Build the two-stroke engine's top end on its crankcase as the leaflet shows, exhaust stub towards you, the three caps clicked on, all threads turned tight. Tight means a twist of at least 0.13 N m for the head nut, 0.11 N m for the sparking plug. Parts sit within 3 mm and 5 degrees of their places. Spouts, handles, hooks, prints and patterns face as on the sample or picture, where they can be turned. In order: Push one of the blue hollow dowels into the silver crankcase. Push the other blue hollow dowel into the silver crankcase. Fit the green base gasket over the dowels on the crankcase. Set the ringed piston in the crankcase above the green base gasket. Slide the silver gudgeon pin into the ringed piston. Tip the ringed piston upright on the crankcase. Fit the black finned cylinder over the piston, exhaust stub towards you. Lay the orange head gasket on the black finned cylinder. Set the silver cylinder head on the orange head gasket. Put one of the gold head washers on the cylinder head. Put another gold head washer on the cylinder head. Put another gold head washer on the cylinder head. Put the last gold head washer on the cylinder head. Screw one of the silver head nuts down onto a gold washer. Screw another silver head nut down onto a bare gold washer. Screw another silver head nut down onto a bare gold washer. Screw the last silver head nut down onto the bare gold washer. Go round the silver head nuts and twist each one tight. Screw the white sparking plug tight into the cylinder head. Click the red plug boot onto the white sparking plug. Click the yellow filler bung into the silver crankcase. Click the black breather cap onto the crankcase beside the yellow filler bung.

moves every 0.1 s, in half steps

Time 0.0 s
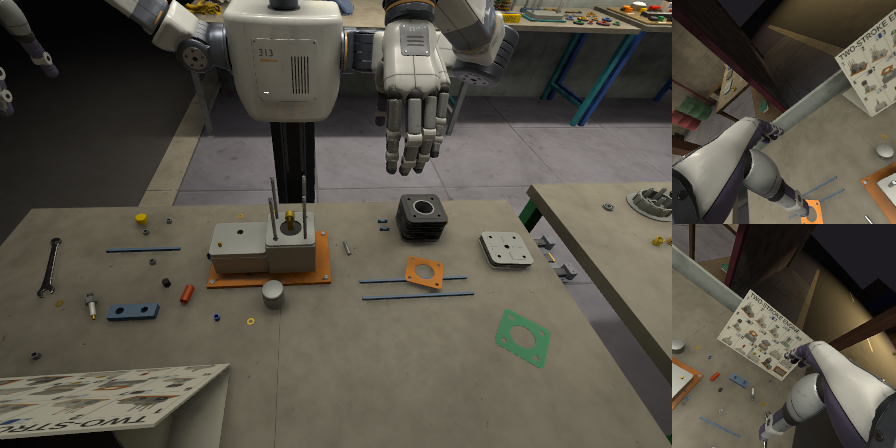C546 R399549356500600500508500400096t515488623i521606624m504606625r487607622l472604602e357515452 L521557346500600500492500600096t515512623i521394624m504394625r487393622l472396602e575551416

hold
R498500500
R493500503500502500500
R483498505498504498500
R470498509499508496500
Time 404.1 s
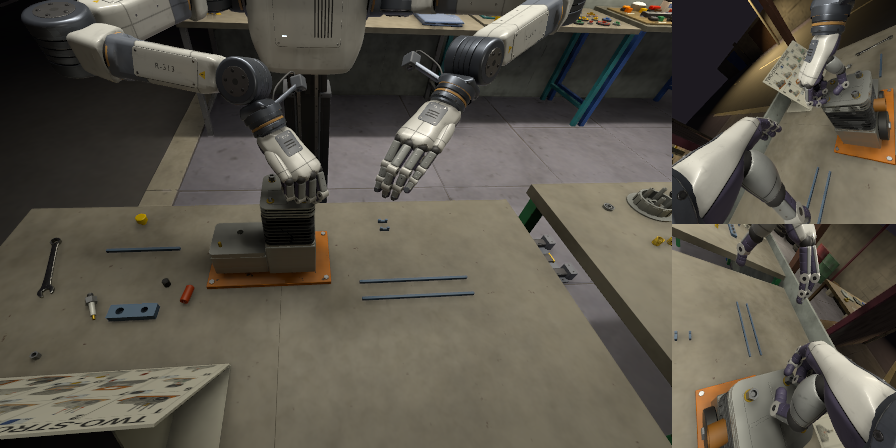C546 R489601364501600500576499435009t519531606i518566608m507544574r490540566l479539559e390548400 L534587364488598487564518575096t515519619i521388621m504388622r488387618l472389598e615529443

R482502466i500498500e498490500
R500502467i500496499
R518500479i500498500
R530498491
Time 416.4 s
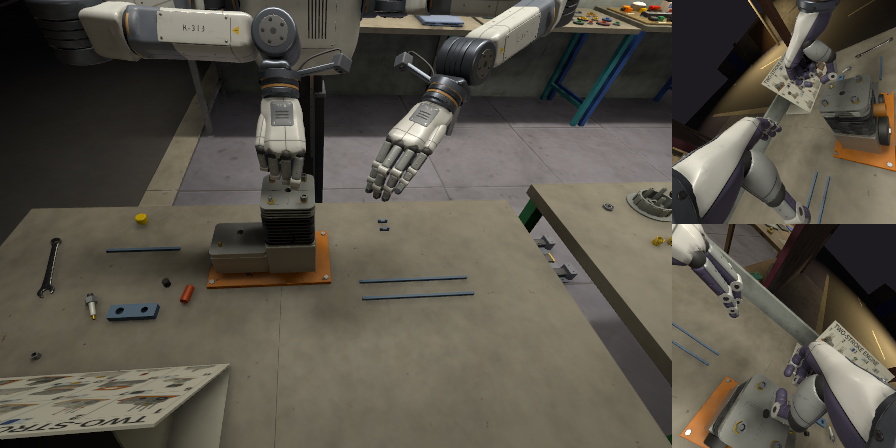C546 R484589361500600500511500401010t517530607i517565608m506543574r490540566l479538559e396541393 L528588364488598487564518575096t515519619i521388621m504388622r488387618l472389598e608529442

B500453500
B499459500
B499473500
B500489500
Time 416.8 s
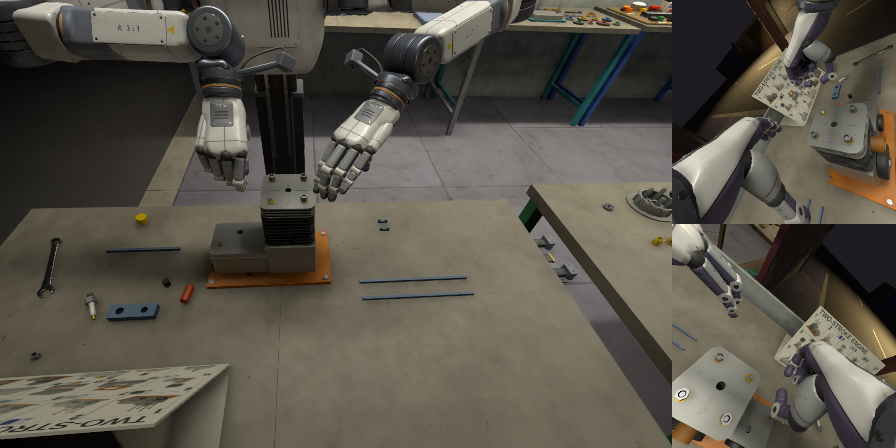C546 R464589359501600500511500401010t517530607i517565608m506543574r490540566l479538559e378541392 L509587362489599487564517575096t515519619i521388621m504388622r488387618l472389598e590529441

hold
hold
hold
hold
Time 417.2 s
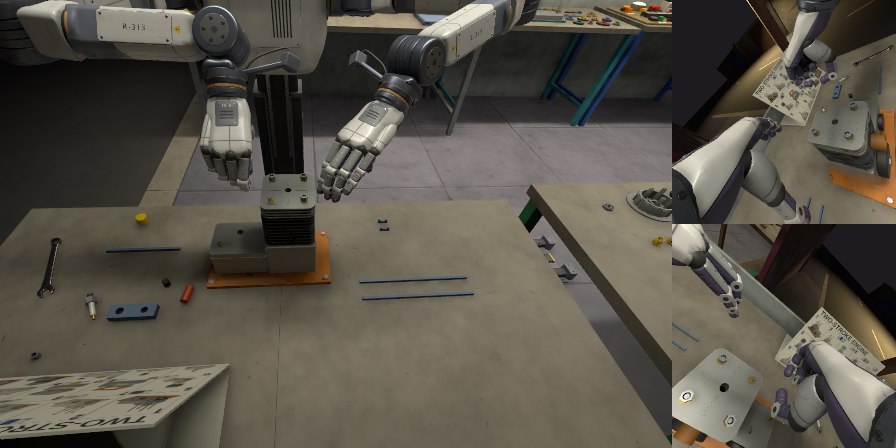C546 R466589359500600500511500401010t517530607i517565608m506543574r490540566l479538559e378541391 L510588362488598487564518575096t515519619i521388621m504388622r488387618l472389598e591529441

hold
hold
hold
hold
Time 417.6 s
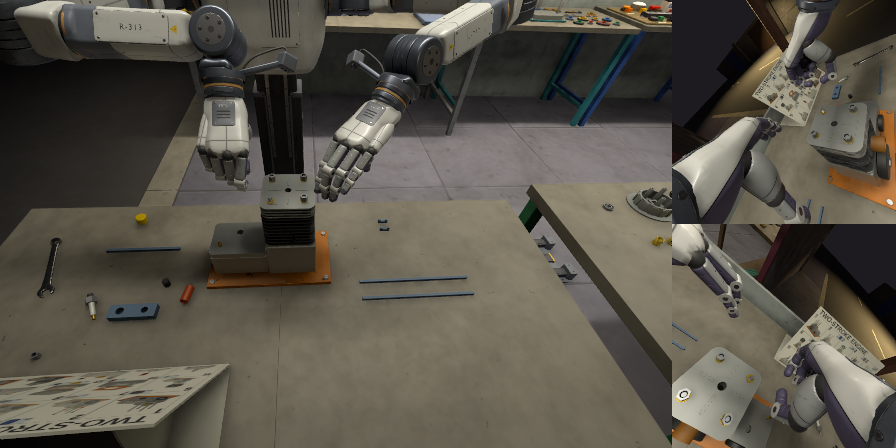C546 R465589359500600500511500401010t517530607i517565608m506543574r490540566l479538559e378541391 L509588362489598487564518575096t515519619i521388621m504388622r488387618l472389598e590529441

hold
R492504497 L506500501
R465520481500506500500 L546500503
R433540465498512500500 L590500507
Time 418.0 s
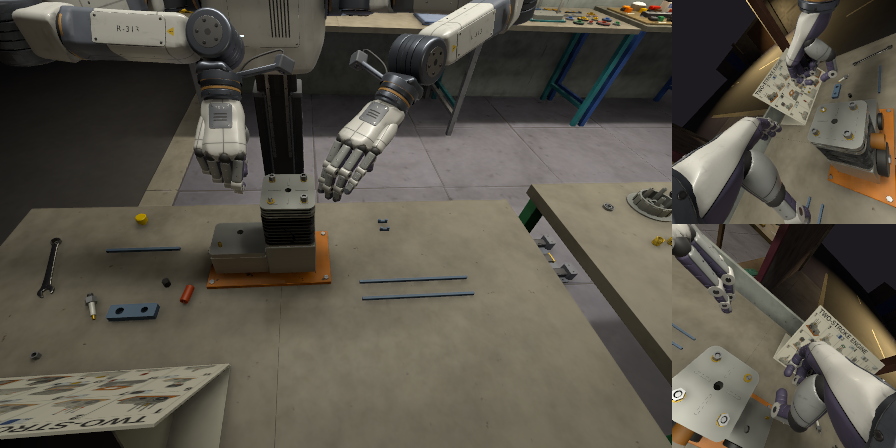C546 R462591358500600500510500400010t517530607i517565608m506543574r490540566l479538559e376542392 L513588363489598487564517575096t515519619i521388621m504388622r488387618l472389598e592530444

R416548458498516500500 L614500509
R412550457498516502500e442520528 L610502508
R415550456498516502500e448514527 L566500504
R413552453498516500500e452516528 L524500502
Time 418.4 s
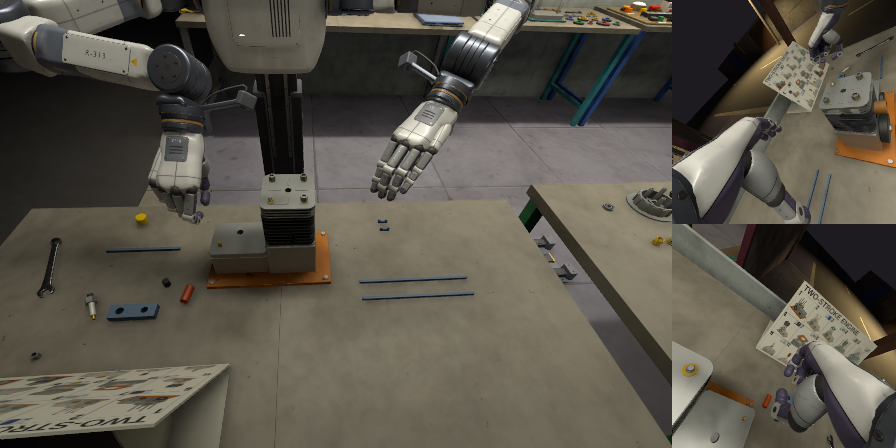C546 R444601348500600499498499400010t517530607i517565608m506543574r490540566l479538559e364547398 L533588364488598486564518575096t515519619i521388621m504388622r488387618l472389598e598533457

R413550453498516500500e458520527
R411552455498516502500e460518527 L498500498500498498500
R415550456498516502500e467516524 L498500500
R414550458498516500500e471516523 L500500500500500500500
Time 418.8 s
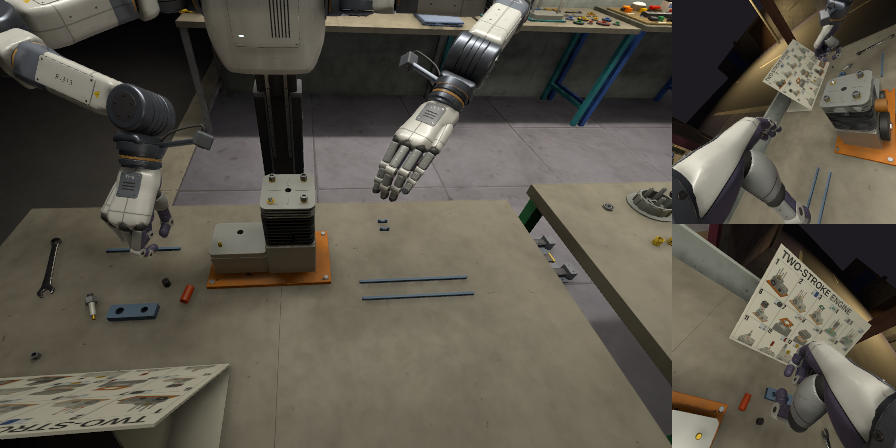C546 R425612339499600498487498401010t517530607i517565608m506543574r490540566l479538559e356550403 L533588364489599487564517575096t515519619i521388621m504388622r488387618l472389598e598534457

R417548456498516500500 L500500500
R413550455498516502500
R413550453498516502500
R415550456498516500500
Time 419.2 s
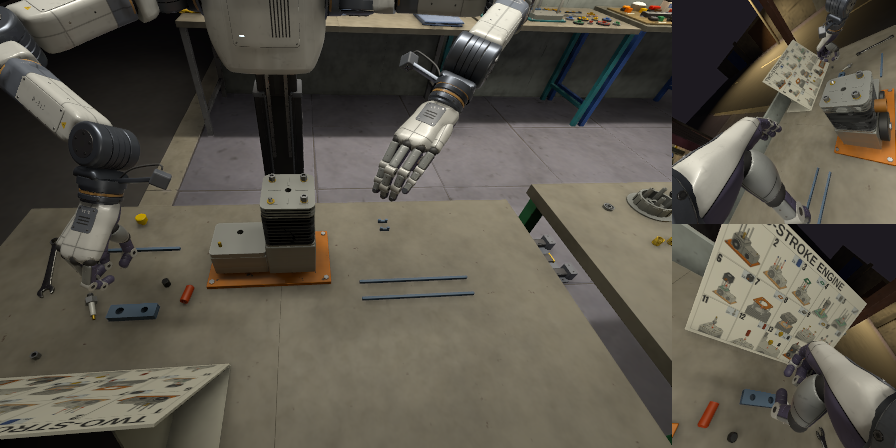C546 R410621330499600497477497403010t517529607i517565608m506543574r490540566l479538559e352554407 L533588364489598487564517575096t515519619i521388621m504388622r488387618l472389598e598534457

R415550456496516499500e492514511
R417548456496516501500e499512504
R415550456498516502500e506514499
R415550456498516502500
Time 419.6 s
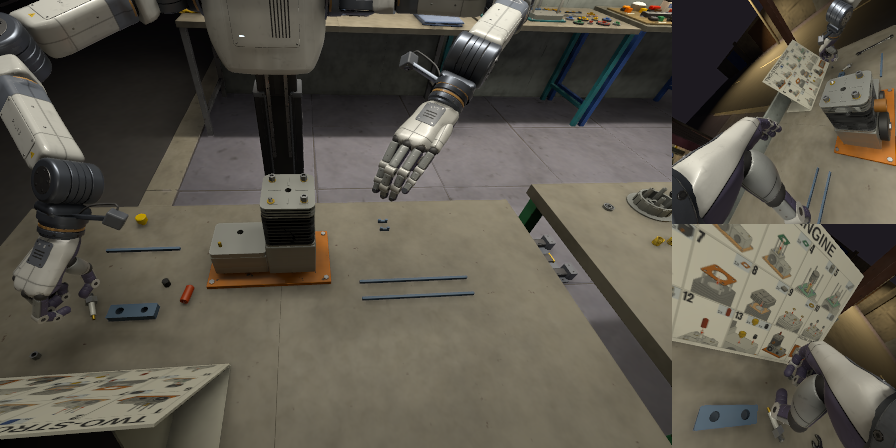C546 R391632321498600495465495406010t517529607i517565608m506543574r490540566l479538559e352558408 L533588364489598487564517575096t515519619i521388621m504388622r488387618l472389598e598534457

R415550456498516502500
R416552458498514502500
R433558465498512500500
R452562475498510500500
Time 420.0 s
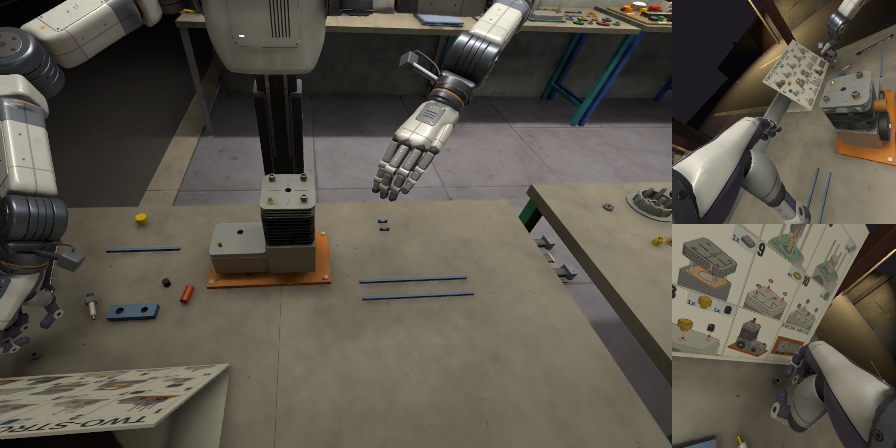C546 R372644311497600495455494411010t517530607i517565608m506543574r490540566l479538559e356564407 L533588364489598487564517575096t515519619i521388621m504388622r488387618l472389598e598534457

R476542487
R493514495
R500500498498500502500
hold
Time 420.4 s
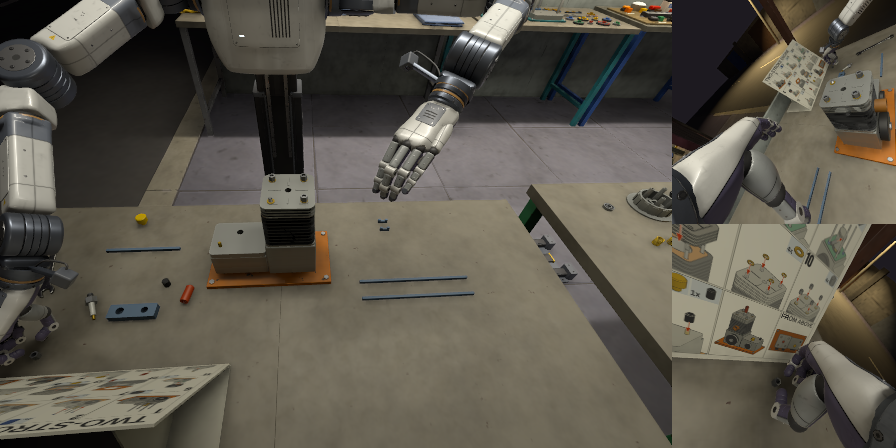C546 R369650309497600494453494412010t517529607i517565608m506543574r490540566l479538559e360567406 L533588364489598487564517575096t515519619i521388621m504388622r488387618l472389598e598534457

hold
hold
hold
L502500500
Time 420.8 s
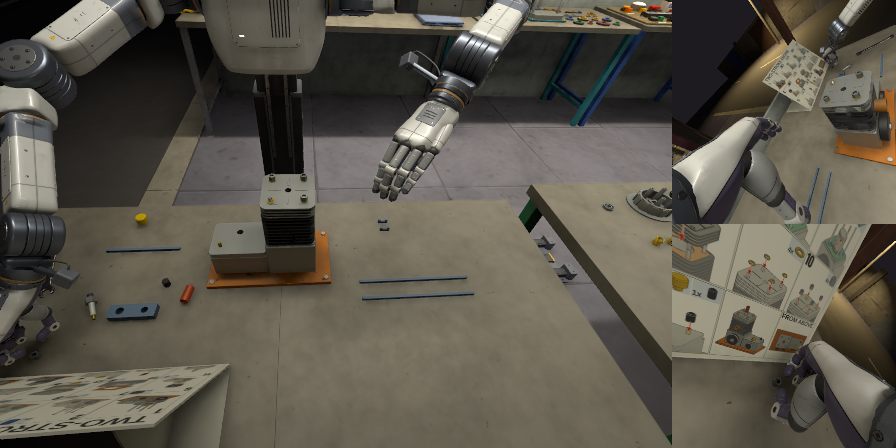C546 R369650309497600494453493412010t517529607i517565608m506543574r490540566l479538559e360567406 L533588364489598487564517575096t515519619i521388621m504388622r488387618l472389598e598534457

R502500498 L502500498
hold
R502500500
hold
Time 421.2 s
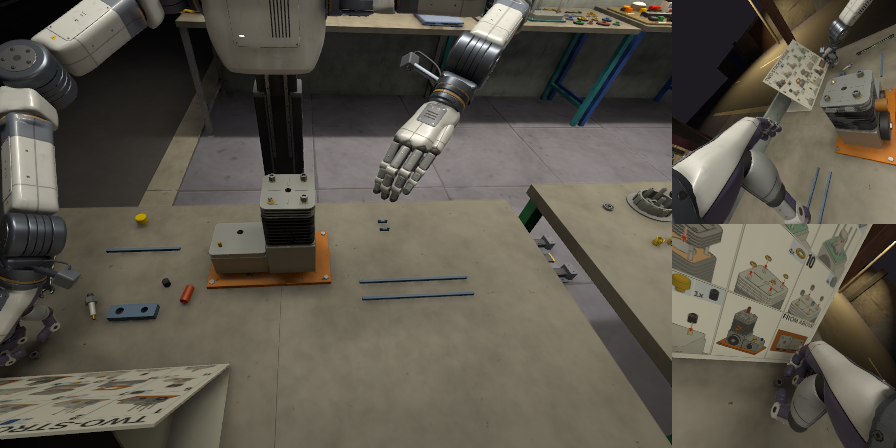C546 R369650309497600494453493412010t517529607i517565608m506543574r490540566l479538559e360567406 L534588364489598487564517575096t515519619i521388621m504388622r488387618l472389598e598534457

hold
R494510491
R487520483
R490524488
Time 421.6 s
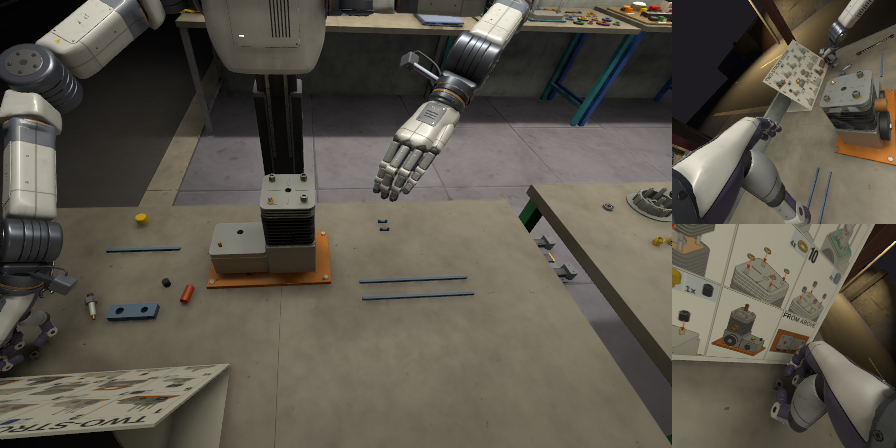C546 R368652307497600494453493412010t517529607i517565608m506543574r490540566l479538559e363569405 L534588364489598487564517575096t515519619i521388621m504388622r488387618l472389598e598534457

R495524495
R498522500
R500518500 L500500502
R500510500
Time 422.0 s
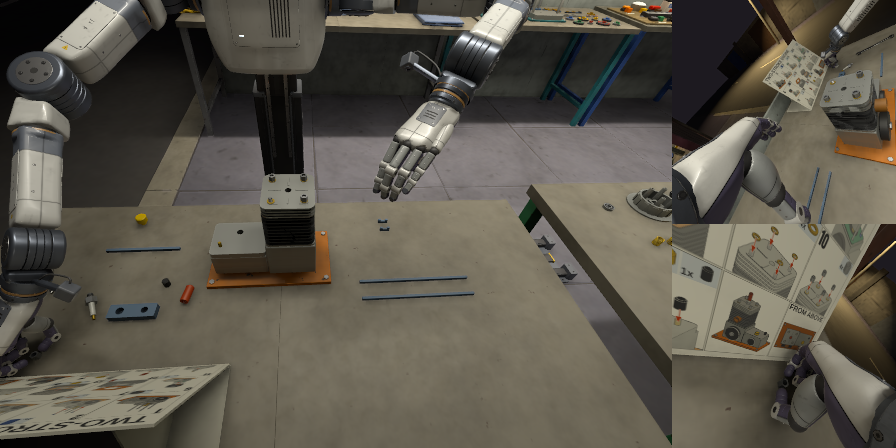C546 R367657307497600494453493412009t517530606i517565608m506543574r490540566l479538559e366571404 L534588364489598487564517575096t515519619i521388621m504388622r488387618l472389598e598534457

hold
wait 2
Rt500505500i500495500
hold
Ri500495500
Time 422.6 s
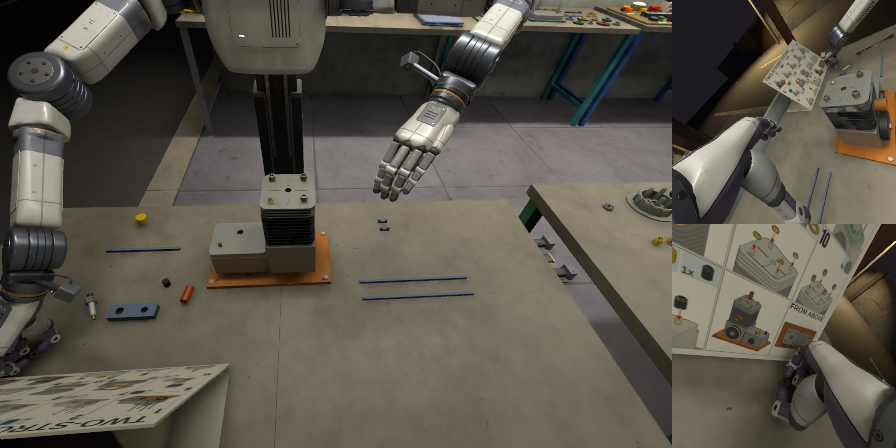C546 R367657307497600494453493412004t517533606i518561608m506543574r490540566l479538559e366572404 L534588364489598487564517575096t515519619i521388621m504388622r488387618l472389598e598534457

Ri500495500
Ri500495500
Rt500498500i500499499
Rt501501498i501497497m500500498r500500499l500501499
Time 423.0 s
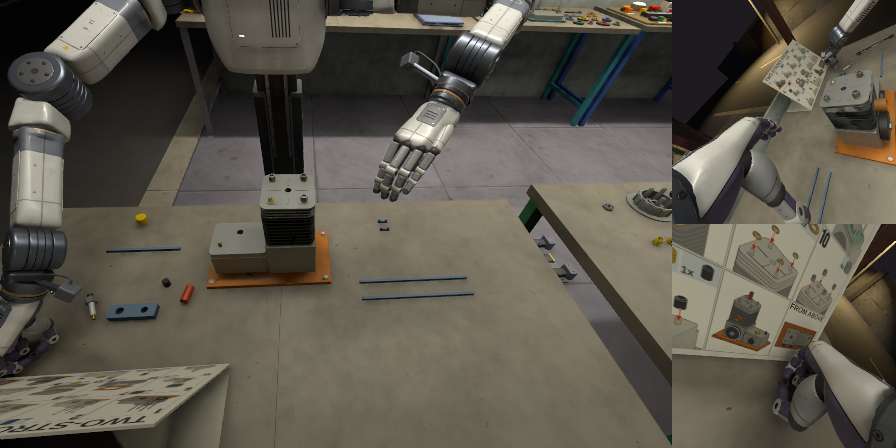C546 R367657307497600494453493412002t517534606i518558609m506543574r490540566l479538559e366572404 L534588364489598487564517575096t515519619i521388621m504388622r488387618l472389598e598534457

Rt501504497i501495496m500500497r500500497l501501498
Rt501505497m500500497l501501497
Rt500506498i501494498m500500497r500500497
Rm500500497r500500497l501500498
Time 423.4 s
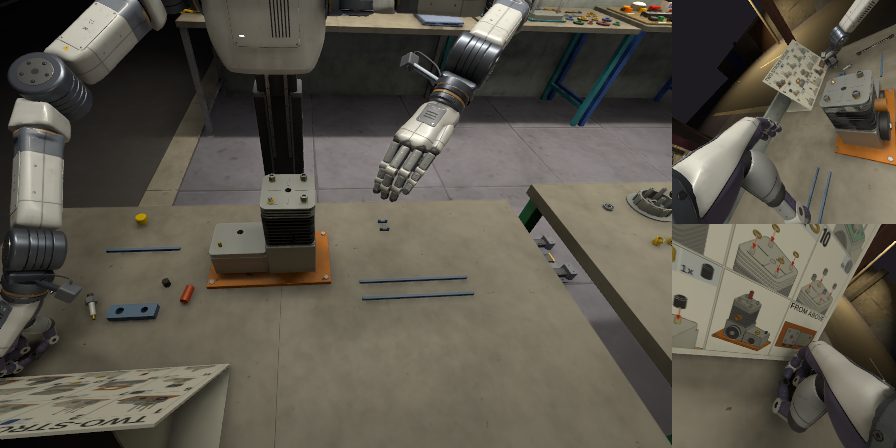C546 R367657307497600494453493412001t518534605i519558607m506543571r490540563l479540556e366572404 L534588364489598487564517575096t515519619i521388621m504388622r488387618l472389598e598534457

Rm500500497r500500497l500500498
Rt501507497i501493497m500500497r500500497l500500498
R500498498
R500480500500498500500m500500497r500501497l500501498e486482499
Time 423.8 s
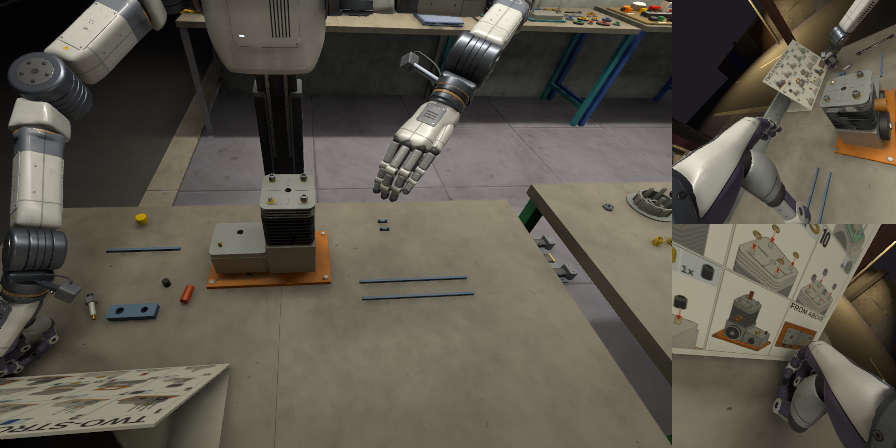C546 R367657307497600494453493412001t518534606i518557608m506543567r490540559l479540554e366572404 L534588364489598487564517575096t515519619i521388621m504388622r488387618l472389598e598534457

R502456500500492500500e469466502
R509436506502480500500m500500497l500501498
R522428512502468500500m500501498r500501499
R545438523502462500500
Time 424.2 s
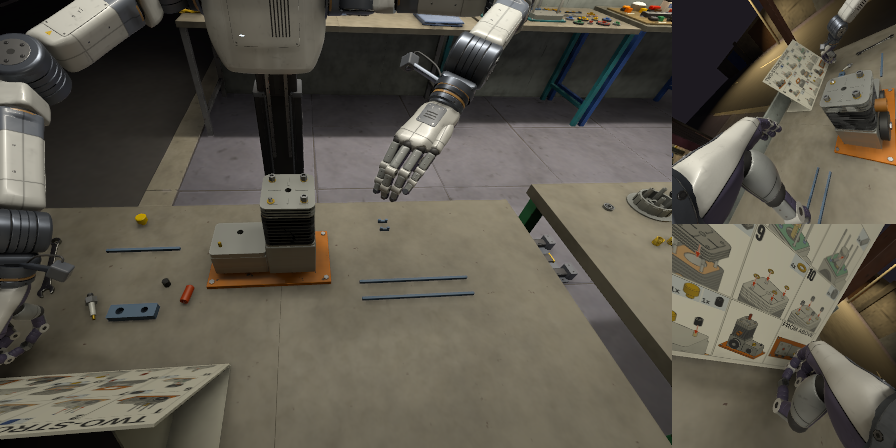C546 R370645308497600494465493407001t518534606i518557608m506544563r490541557l478541551e357563406 L534588364489598487564517575096t515519619i521388621m504388622r488387618l472389598e598533457

R565450532502460500500
R577458537502460500500r499501499l500501499
R579460537502460500500e473470515
R578460539502460498500e480470507
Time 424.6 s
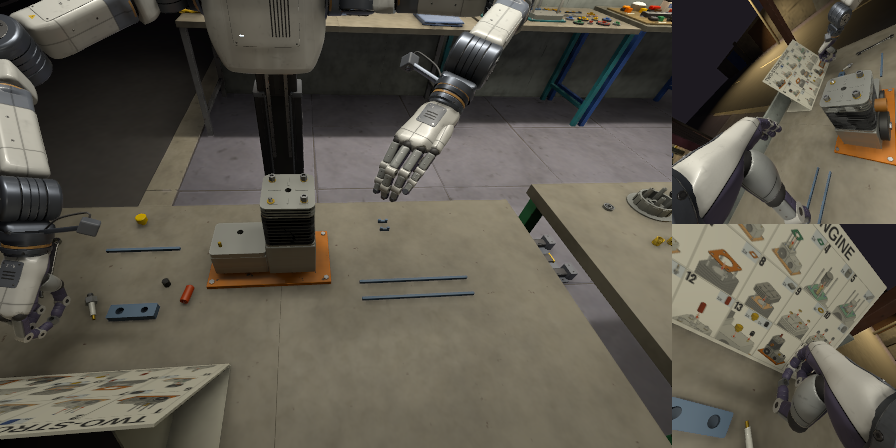C546 R385635315498600494494494400001t518534606i518557608m506544563r490542556l478542551e350557410 L534588364489598487564517575096t515519619i521388621m504388622r488387618l472389598e598534457

R576458539502462498500
R578458539502460500500
R577460537502460500500
R577460537502460500500
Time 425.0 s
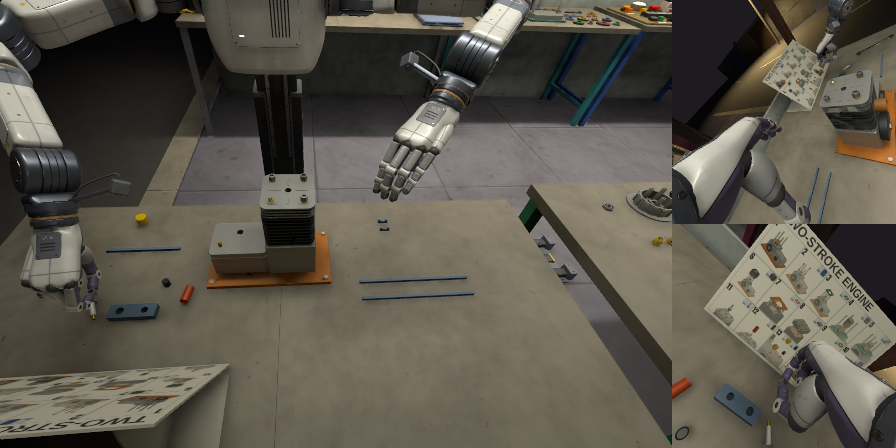C546 R401626323499600495523495403001t518534606i518557608m506544563r490542556l478542550e347552411 L534588364489598487564517575096t515519619i521388621m504388622r488387618l472389598e598534457

R579458537502460500500e501474494
R579458537502462500500e503474492
R579458537502462500500e508476489
R578460539502460500500e513480486
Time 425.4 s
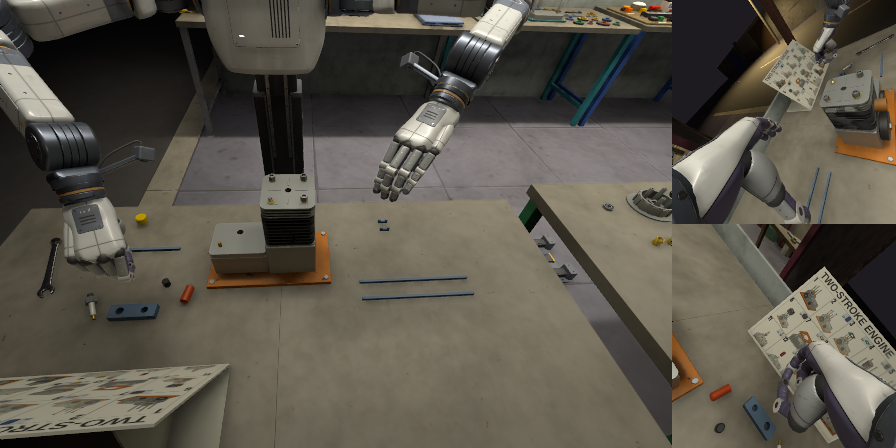C546 R418617331500600495549496413001t518534606i518557608m506544563r490542556l478542550e348547409 L534588364489598487564517575096t515519619i521388621m504388622r488387618l472389598e598534457

R577460537502460500500e515480484
R577460537502460500500e520482481
R579458537502460500500
R578458539502462500500
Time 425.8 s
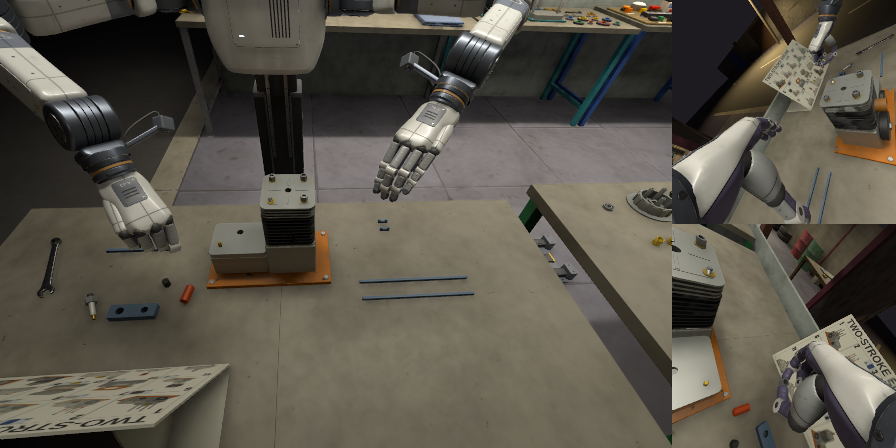C546 R434609339500600496572497431001t518534606i518557608m506544563r490542556l478542550e352544406 L534588364489598487564517575096t515519619i521388621m504388622r488387618l472389598e598534457

R580456539502460498500
R578458539502460500500
R577458537502460500500
R579458537502460500500e544484472
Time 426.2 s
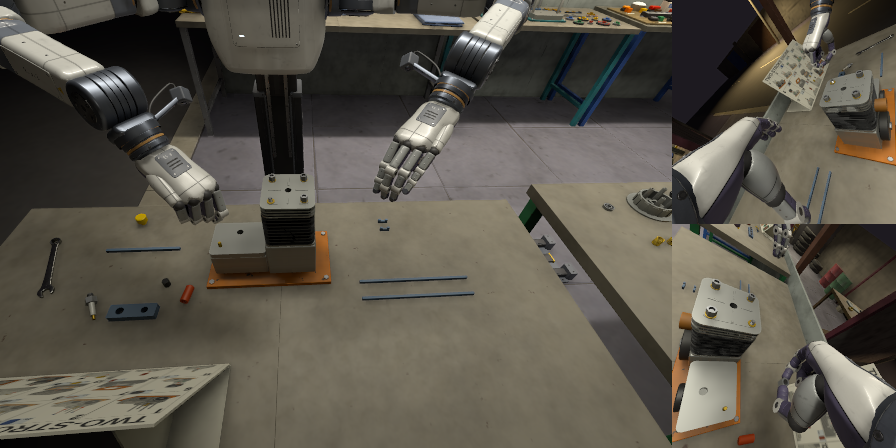C546 R449601347501600497587498452001t518534606i518557608m506544563r490542556l478542550e359542401 L534588364489598487564517575096t515519619i521388621m504388622r488387618l472389598e598534457

R579458537502460500500 Le498494498
R579460537502462500500
R577462537502462500500
R567476533502460500500
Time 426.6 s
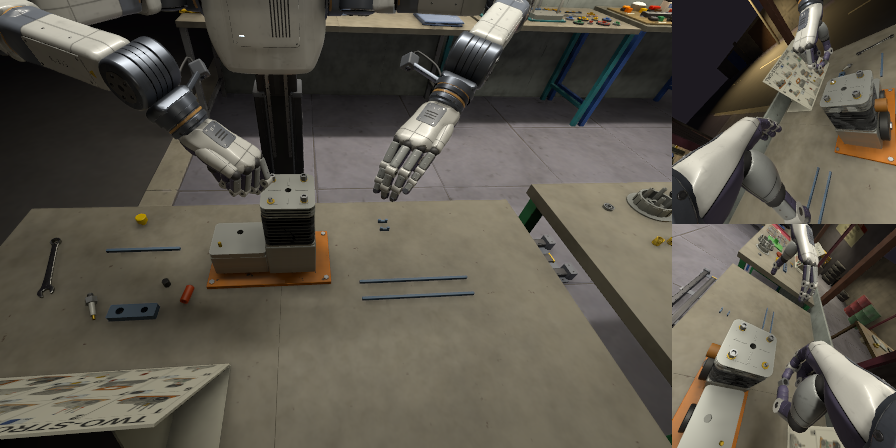C546 R465592355501600499598499478001t518534606i518557608m506544563r490542556l478542550e370539395 L534588364489598487564517575096t515519619i521388621m504388622r488387618l472389598e597533457

R556496527502462500500
R532532516502468500500
R511556506502476500500
R500544500500486500500
